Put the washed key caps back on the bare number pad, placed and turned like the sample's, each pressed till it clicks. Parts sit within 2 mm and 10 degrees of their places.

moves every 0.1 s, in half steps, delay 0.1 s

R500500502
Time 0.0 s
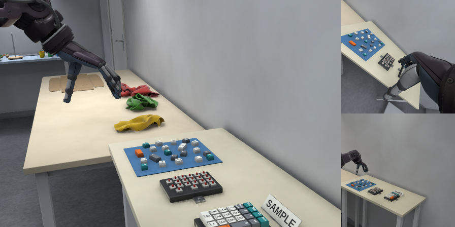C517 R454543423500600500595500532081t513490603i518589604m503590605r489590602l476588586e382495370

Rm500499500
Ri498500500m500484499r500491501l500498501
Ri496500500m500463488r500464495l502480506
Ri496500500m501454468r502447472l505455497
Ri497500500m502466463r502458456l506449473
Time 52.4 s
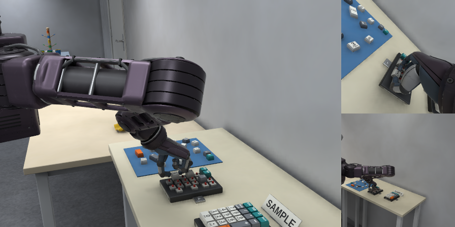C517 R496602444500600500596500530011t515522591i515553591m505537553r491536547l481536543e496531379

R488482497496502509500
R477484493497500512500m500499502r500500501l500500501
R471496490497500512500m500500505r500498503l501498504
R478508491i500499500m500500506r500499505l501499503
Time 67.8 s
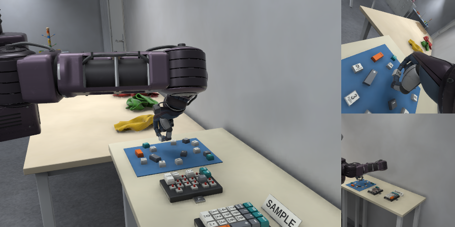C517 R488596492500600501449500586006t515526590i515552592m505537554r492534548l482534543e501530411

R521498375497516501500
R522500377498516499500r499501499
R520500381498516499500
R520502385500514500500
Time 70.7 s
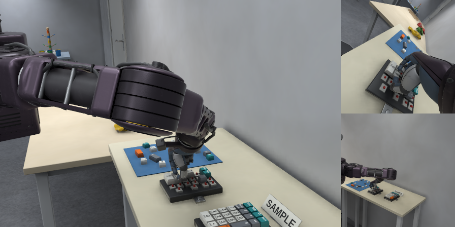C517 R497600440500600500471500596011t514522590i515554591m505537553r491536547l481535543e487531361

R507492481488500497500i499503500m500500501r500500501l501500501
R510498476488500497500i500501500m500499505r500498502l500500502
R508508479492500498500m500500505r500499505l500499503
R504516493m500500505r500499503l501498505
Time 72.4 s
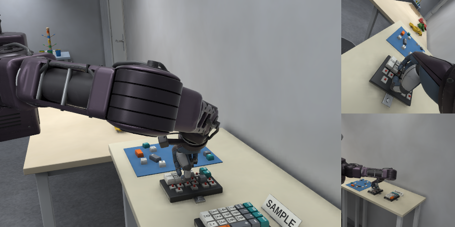C517 R500599437501600496475504597012t514523590i514559595m505537561r492534554l482533549e486530360

R515498592506546501500i501497497r500500501l500500501
R518498604503552499500e544482584
R517498615501558498500e547484603
R520498623501562498500
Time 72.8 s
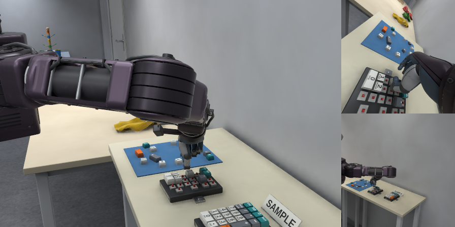C517 R503598453500600499503501600012t514523590i515557592m505537562r492534555l482533550e493528371

R519498630503564499500
R521498630503566499500
R522498629501566498500
R520500623501562498500
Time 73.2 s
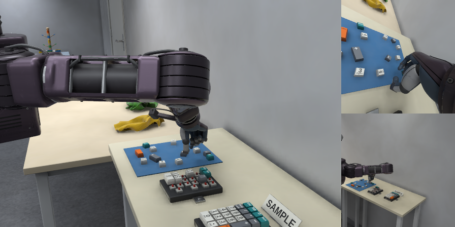C517 R507598477499600499542501591011t515523590i515557592m505537562r492534555l482533550e500531393

R517504611501558498500
R516506599501552498500e486518620
R513508582501544498500
R509512564499532497500
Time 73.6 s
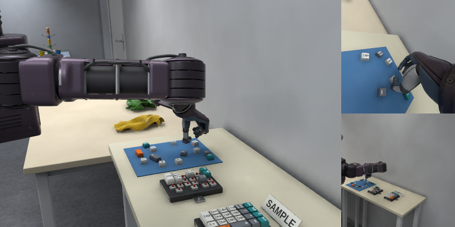C517 R511598499499600500573501568011t515523590i515557592m505537562r492534555l482533550e500535418

R504514542499522497500
R503510526501514498500
R501506512
R500504504
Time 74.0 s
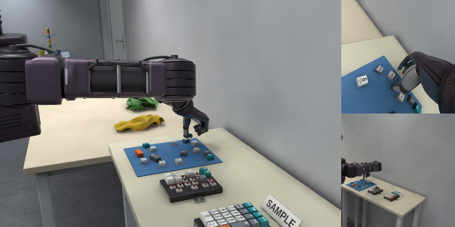C517 R512601509500600500584500555011t515523590i515557592m505537562r492534555l482533550e496538430

hold
R497500501
hold
hold
R497510501
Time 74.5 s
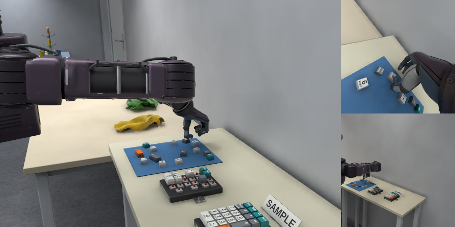C517 R513601509500600500584500554011t515523590i515557592m505537562r492534555l482533550e496539431

R497522501
R498528499
R498524499
R498516499
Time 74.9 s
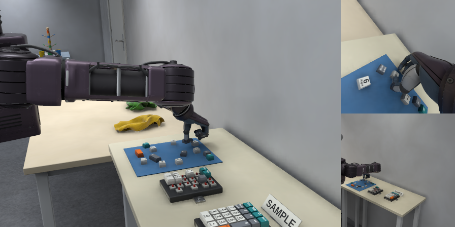C517 R513605509500600500584500554011t515523590i515557592m505537562r492534555l482533550e496541431

R497510501t500504500i500495500
hold
Ri500495500
Rt500498500i500499500
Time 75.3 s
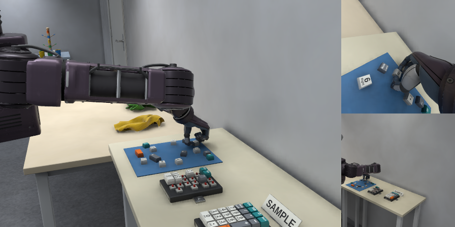C517 R513607509500600500584500554007t515526591i515553592m505537562r492534555l482533550e495543431

Rt500500499i501497498l501500499
Rt500503498i501495497m500500497r500500497l501500498
Rt501506497i501494497
R497496501l500500498
R497488501t501507498i501494498m500500497r500500498l500500498
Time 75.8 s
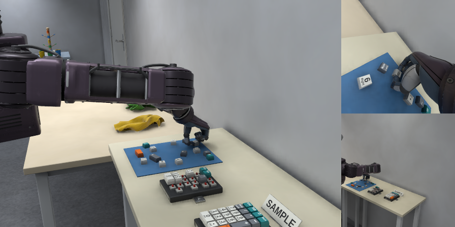C517 R513607509500600500584500554007t514525590i515551591m505537560r492534553l482533548e495543431

R497466501r500500498
R496446498498496499500i501493497m500500497r500500498l501500498e508462493
R495442488500484500500m500500497r500500498
R494456475500470500500
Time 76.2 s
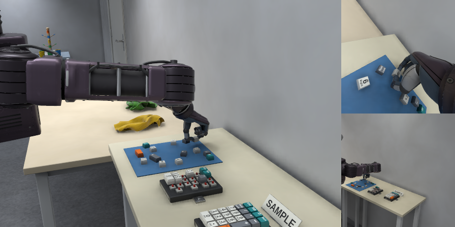C517 R513602509500600500584500555006t515525590i515551592m505537557r492534551l482533546e496539431

R493478459500452500500t500507497m500500498r500500498l500500498
R494490448500436500500
R491498436500420500500e516478412
R490500429499410502500m500501499r500501499l500501499e511466414
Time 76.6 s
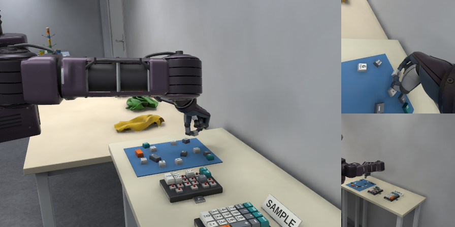C517 R512597503500600500565500576006t515525590i515551592m505537554r492534549l482533544e500535419

R489498430499412502500e506466427
R492498434500418500500
R492500438500420500500
R491500436500418500500r500501499l500501499e497528452
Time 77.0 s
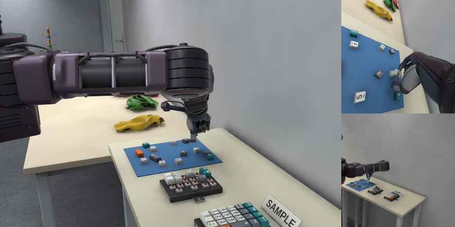C517 R510596489500600500513500599007t515525590i515551592m505538553r492534548l482534543e501529404

R490498433500414500500e495534460
R489498428500406500500e495532473
R487500418499394502500e495532487
R488500412499388502500e498518499
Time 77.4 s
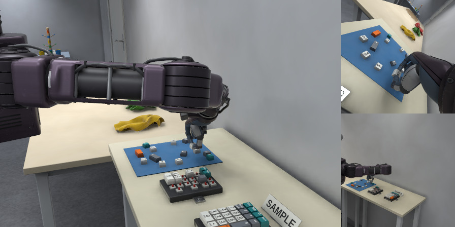C517 R509596476501600500458500591007t515525590i515551592m505538553r492535547l482535543e500535396

R488500410499386502500e500500509
R488500414498392499500e505470518
R488500421498396499500e508434533
R489502428498406499500
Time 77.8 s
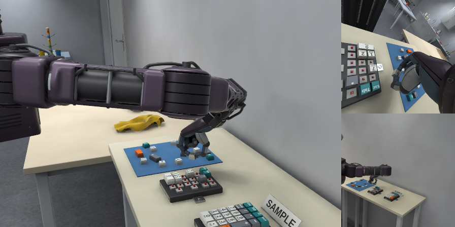C517 R507596459500600501409500540007t515525590i515551592m505538553r492535547l482535542e500535396

R492500434496418500500e499408548
R493504446496432500500e494424544
R497502456496448498500e495448533
R496506471496466498500e497478516
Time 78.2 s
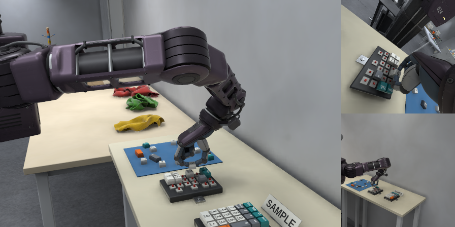C517 R506597447500600501401500486007t515525590i515551592m505538553r492535547l482535542e500520404

R496506485498482499500
R497506496
hold
hold
